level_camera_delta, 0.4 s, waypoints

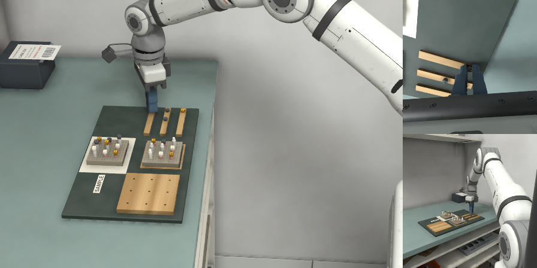R -127 781 1200, -1 100 0, -31 -1 95, 8. Base. Camera 815, -1 58 81, 100 2 0

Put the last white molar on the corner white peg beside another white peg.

R500496499500500500497 B500500500
